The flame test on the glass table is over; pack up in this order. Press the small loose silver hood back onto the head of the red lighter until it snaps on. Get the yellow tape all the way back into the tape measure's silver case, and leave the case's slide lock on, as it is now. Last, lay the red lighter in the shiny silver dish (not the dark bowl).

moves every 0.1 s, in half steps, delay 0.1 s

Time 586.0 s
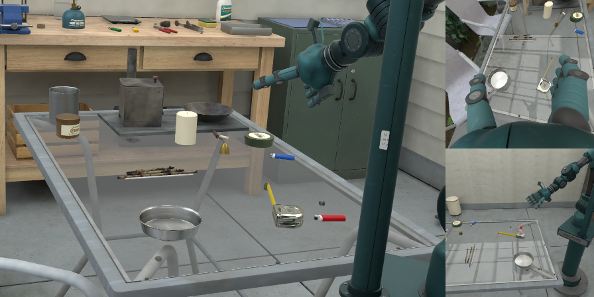C518 R541590650447556564582513556126t500424645i535574647m512574647r488574647l465574647

hold
Ri500503499l500503499
Ri500511495l500511495
Ri500517491l500517491
Ri500521487l500521487
Ri500517489l500517489
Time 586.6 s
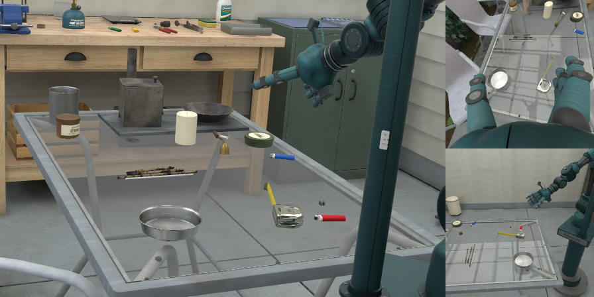C518 R541590650447556564582513556126t500424645i535586641m512574647r488574647l465586641

Ri500512492l500512492
Ri500508494l500508494
hold
hold
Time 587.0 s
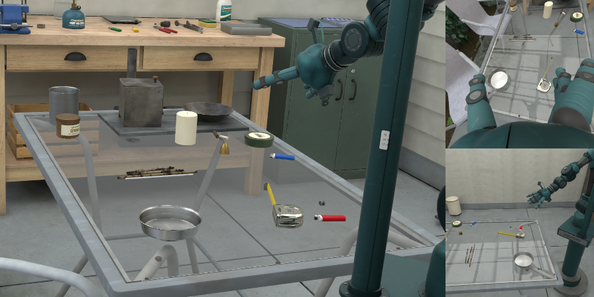C518 R541590650447556564582513556126t500424644i535602630m512574647r488574647l465602630

R507510508501498491500t500504500m500496500r500496500
R516526519506492478500t500507500m500493500r500493500
R522538528510488465500t500510500m500490500r500490500
R523542529511488461500t500511500m500490500r500490500
R525542530512488459500t500510499m500490499r500490499
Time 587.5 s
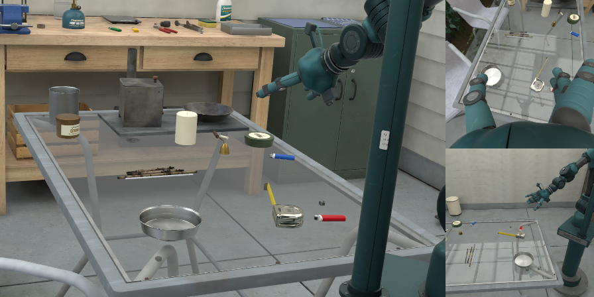C518 R543594653452560564580501560118t500430645i535603629m512566647r488566647l465603629

R525542530511488461500t500508499m500489499r500489499
R524544532511488461500t500506500m500489500r500489500
R525544530509488460500t500506499m500489500r500489500
R525544530511488458500t500507500m500489498r500489498
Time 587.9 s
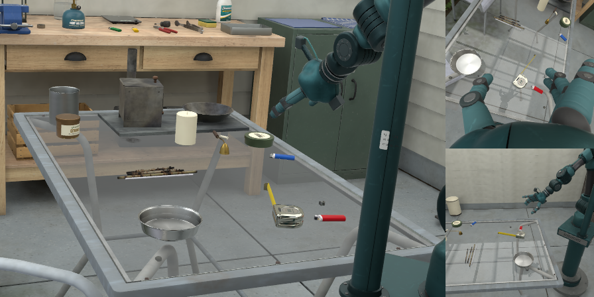C518 R548603659463566565572476565096t500439645i535603629m512553646r488553646l465603629

R525544530512488459500t500508499m500489493r500489493
R523544529511488461500t500509500m500489489r500489489
R524544528511488461500t500510499m500489486r500489486
R529550528504486464500t500511496m500490490r500490490
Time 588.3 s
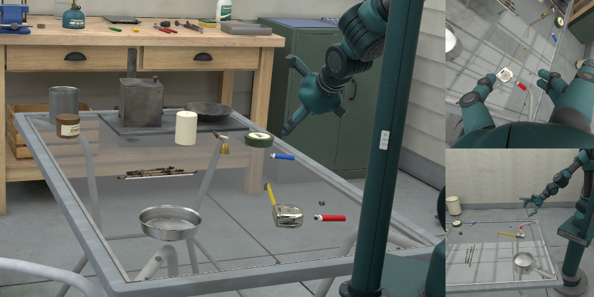C518 R553611665476569568557454568075t500446645i535603629m512539640r488539640l465603629

R532560531494484468500t500511493m500496495r500496495
R537568534480484473500t500511490m500497499r500497499
R537574534473484476500t500510488m500497500r500497500
R540576534469482478500t500510489
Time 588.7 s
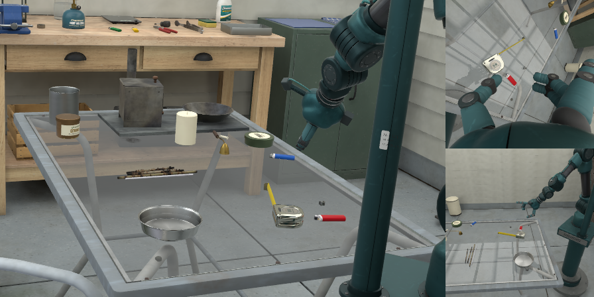C518 R559623671485576563537445575053t500459639i535603629m512530631r488530631l465603629

R538578533469482478500t500508494m500499499r500499499
R538578533469482478500t500503501i500499501m500494498r500494498l500499501
R538578533469482478500t500496502i500500499m500499500r500499500l500500499
R540578534468482476500t500499499
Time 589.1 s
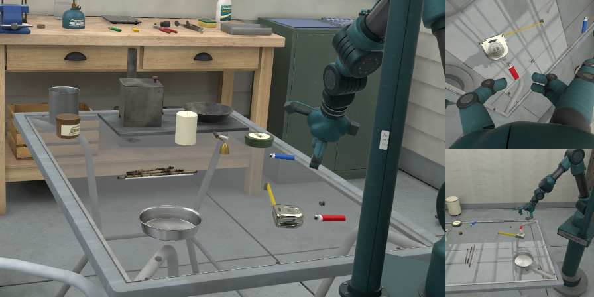C518 R567638677491589545520457588040t500469629i535602629m512527630r488527630l465602629

R538580533468482476500t500501498i500501499l500501499
R535578530469482478500t500503498
R532574528469482478500i500503497l500503497
R525564523471484479500t500503500i500503497l500503497
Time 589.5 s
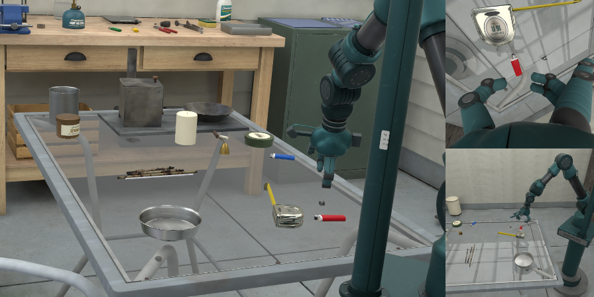C518 R574654683502597525503475597040t500468629i535600632m512526631r488526631l465600632

R519556519471484479500t500502500i500503497l500503497
R512540511479488485500
hold
hold
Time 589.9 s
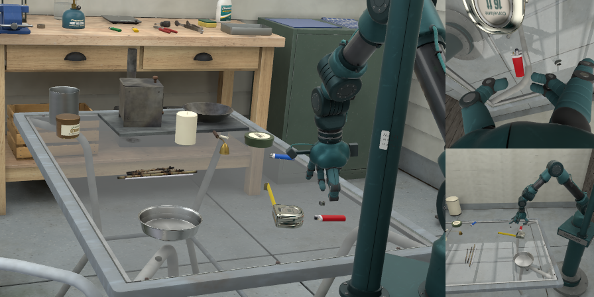C518 R578665687513599507490494599038t500470629i535600632m512526631r488526631l465600632

hold
R500500500
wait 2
R499524502
R499548502
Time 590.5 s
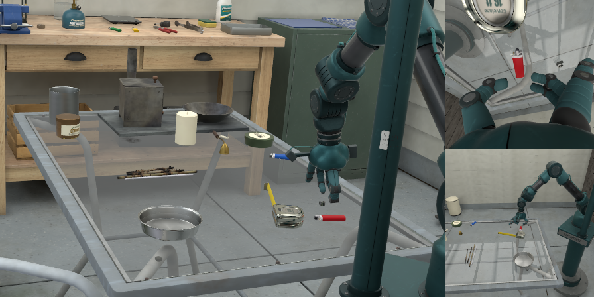C518 R579665687514599506490495599038t500470629i535600631m512526631r488526631l465600631

R499562502
R499554502
R499544502
R497536500501500498500
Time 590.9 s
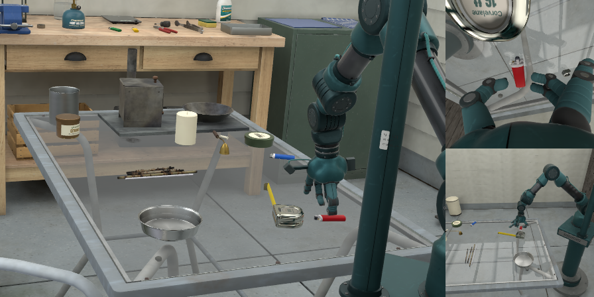C518 R578675687514599506490495599038t500470629i535600631m512526631r488526631l465600631

R498528499
R500520500
R502512501
hold
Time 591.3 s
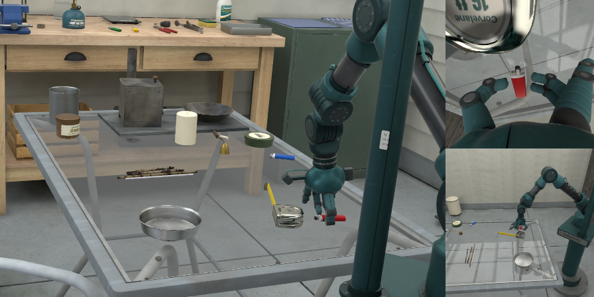C518 R578681687515599507490495599038t500470629i535600631m512526631r488526631l465600631

R500502500
Rm500501500
hold
Rt500503500i500502498m500496500r500496500l500502498
Rt500505500m500495500r500495500
Rr500495500
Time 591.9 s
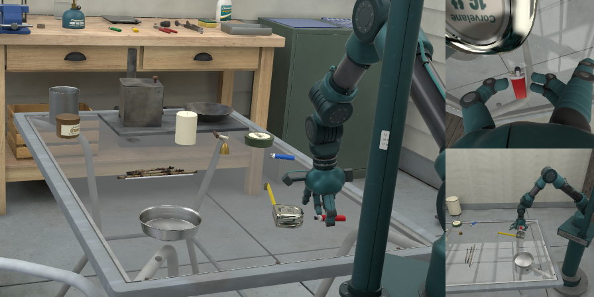C518 R578681687514599507490495599035t500472628i535600632m512525630r488525631l465600632

Ri500503497m500495500r500495500l500503497
Rt500503500m500495500r500495500
Rt500503500m500495500r500495500
Rt500503500m500495500r500495500
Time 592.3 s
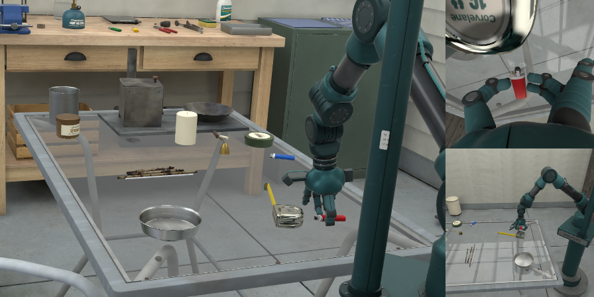C518 R578681687514599507490495599026t500475628i535599632m512519630r488519631l465599632

Rt500504500m500495500r500495500
Rt500499500m500495500r500499500
Rm500495500
Rt500501499i500503497m500500499r500498498l500503497
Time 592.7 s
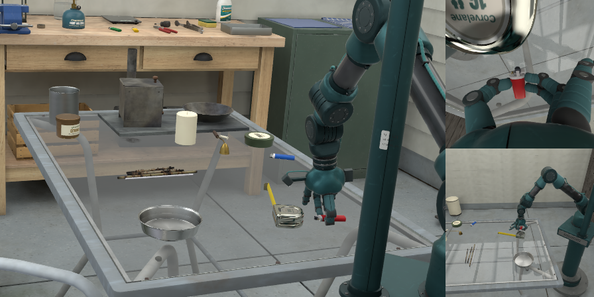C518 R578681687514599507490495599021t500477628i535599632m512515631r488516631l465599632

Rt500504498i500501499m500499499r500496498l500501499
Rt500506498i500497502m500498499r500495498l500497502
Ri500494504m500497499l500495504
R498492499499500502500t500506499i500493505m500496499l500495504
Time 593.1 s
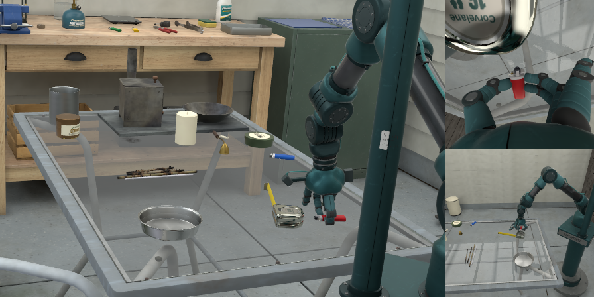C518 R578681687514599507490494599019t500477628i535598634m512515630r488515630l465595635

R498476496498500506500t500506498i500493505m500496498r500495498l500497502
R495454494496500512500l500498502
R490430493497500518500i500499501m500495498l500498501
R479418485495500524500
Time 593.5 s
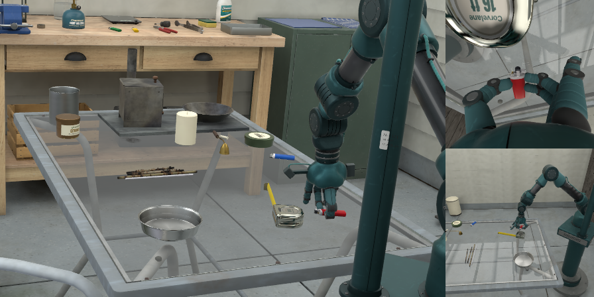C518 R577675686509599506490495599019t500478628i535586642m512515630r488515631l465591639

R464420471495500531500
R446438458494498535500
R432458448495498538500
R422476444495500541500
